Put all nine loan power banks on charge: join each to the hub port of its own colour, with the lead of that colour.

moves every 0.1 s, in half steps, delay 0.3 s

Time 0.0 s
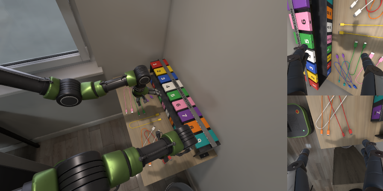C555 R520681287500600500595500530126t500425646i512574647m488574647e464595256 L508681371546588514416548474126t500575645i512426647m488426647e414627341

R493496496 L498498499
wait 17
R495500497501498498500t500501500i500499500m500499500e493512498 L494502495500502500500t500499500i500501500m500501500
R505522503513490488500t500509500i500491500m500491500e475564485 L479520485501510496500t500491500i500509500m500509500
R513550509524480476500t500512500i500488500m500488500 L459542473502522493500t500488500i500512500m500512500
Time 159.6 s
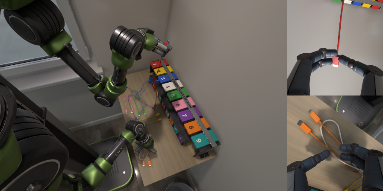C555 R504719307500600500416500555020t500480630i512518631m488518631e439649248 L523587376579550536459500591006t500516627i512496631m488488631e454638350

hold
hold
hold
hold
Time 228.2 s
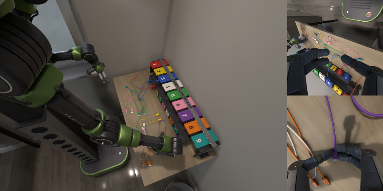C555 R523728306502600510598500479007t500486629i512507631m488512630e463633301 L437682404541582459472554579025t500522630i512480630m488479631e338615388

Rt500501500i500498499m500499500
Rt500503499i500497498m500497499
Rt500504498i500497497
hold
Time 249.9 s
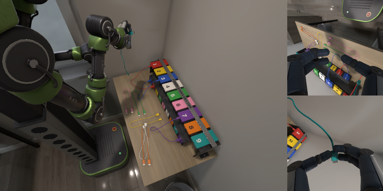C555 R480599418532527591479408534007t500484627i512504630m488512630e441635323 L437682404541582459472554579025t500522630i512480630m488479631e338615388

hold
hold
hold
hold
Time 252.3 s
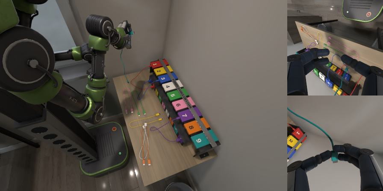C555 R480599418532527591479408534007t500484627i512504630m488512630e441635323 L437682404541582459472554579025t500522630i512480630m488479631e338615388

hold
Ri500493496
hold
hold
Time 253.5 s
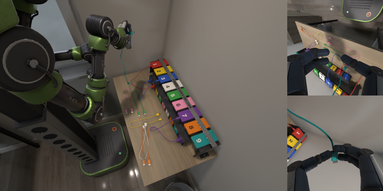C555 R480599418532527591479408534007t500484627i512504630m488512630e441635323 L437682404541582459472554579025t500522630i512480630m488479631e338615388

B500496500
B500485500
B500470501
B500456501
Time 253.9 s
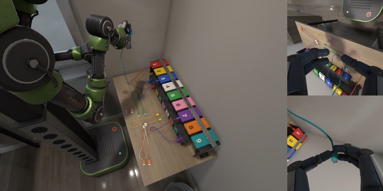C555 R480599418532527591479408535007t500484627i512504630m488512630e441635323 L437682404541581459472554579025t500522630i512480630m488479631e338615388

B500447501
B500444501
B500447501
B500455501
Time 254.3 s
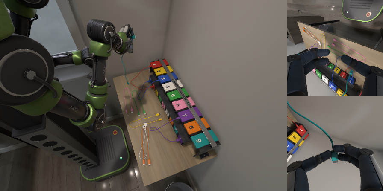C555 R486599403532527591479408534007t500484627i512504630m488512630e447635306 L443682389541581459471554579025t500522630i512480630m488479631e343615374

B500468501
B500484500
hold
hold
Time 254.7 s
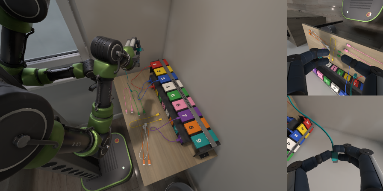C555 R493598382531526591479408534007t500484627i512504630m488512630e454635289 L450681368541582460471553579025t500522630i512480630m488479631e350615353

hold
hold
hold
B500500500
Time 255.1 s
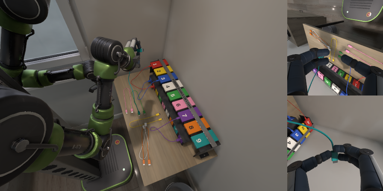C555 R492599384531527591479409535007t500484627i512504630m488512630e454635288 L449682370541581459471554579025t500522630i512480630m488479631e350615352

hold
hold
hold
hold
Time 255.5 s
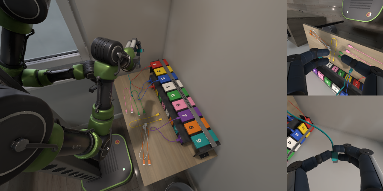C555 R493598382532527591479408534007t500484627i512504630m488512630e454635288 L450682368541582459471554579025t500522630i512480630m488479631e350615353

R499504498 L499504498
R501514496e500516500 L499514498e500516500
R501526496e501528502 L499526498e500528500
R499530498e501534504 L499530498e500534500
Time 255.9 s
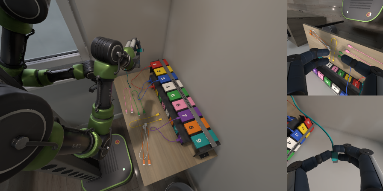C555 R493599383532527591479408534007t500484627i512504630m488512630e454635288 L450682369541581459471554579025t500522630i512480630m488479631e350615353

R499518498e501522502 L499520498e500522500
hold
hold
R499500498
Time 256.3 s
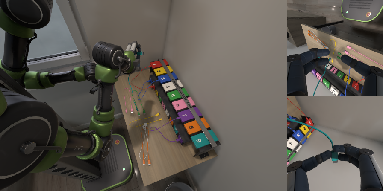C555 R493603383532527591479408534007t500484627i512504630m488512630e454640288 L450686369541582459471554579025t500522630i512480630m488479631e350620352

hold
hold
hold
hold
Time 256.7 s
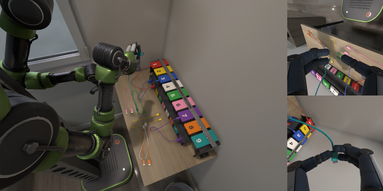C555 R493603383532527591479408534007t500484627i512504630m488512630e454640288 L450687369541582459471554579025t500522630i512480630m488479631e350620352

hold
hold
hold
hold
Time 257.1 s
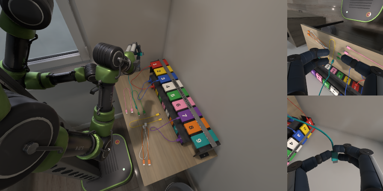C555 R493603383532527591479408534007t500484627i512504630m488512630e454640288 L450687369541582459471554579025t500522630i512480630m488479631e350620353

hold
hold
hold
R515480494500512487500t500505498i500494497
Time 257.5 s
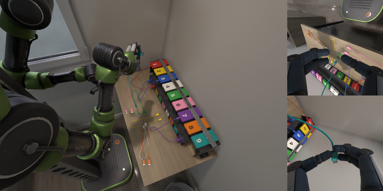C555 R493603383532527591479408534007t500484627i512504630m488512630e454640288 L450687369541582459471554579025t500522630i512480630m488479631e350620353

R532462488499524475500i500495497m500495498
R546444478497536463500t500504499m500496499
R549438467496542459500t500503499i500496498
R547442455494544458500
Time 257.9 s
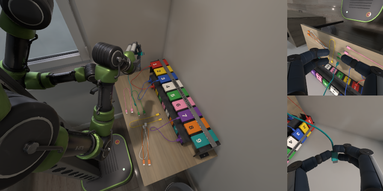C555 R495601382539525589476410536007t500484627i512504630m488512630e454640289 L450687369541582459471554579025t500522630i512480630m488479631e350620353

R542450446491542463500m500496498
R539462441490540467500t500503499
R536470437490538472500
R533478436488536474500m500497498
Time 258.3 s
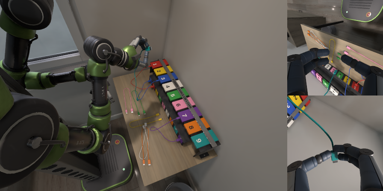C555 R504591375564515575465419547007t500484628i512504631m488512631e453638294 L450687369541582459471554579025t500522630i512480630m488479631e350620353

R531484435487532477500
R531488435486532479500
R528492433487530483500
R528494433487530483500
